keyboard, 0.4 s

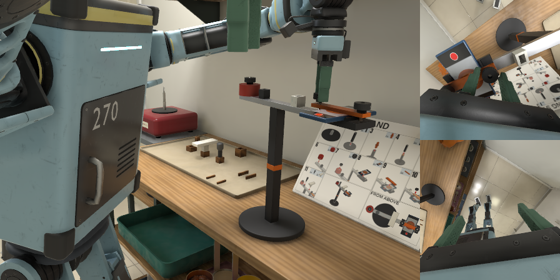R 42 3 440, 0 100 0, -23 0 -97, 110. L 240 118 774, -1 100 0, 16 0 99, 39. Base. Camera 498, 0 27 96, 100 0 0

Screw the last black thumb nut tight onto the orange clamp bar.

L> q47
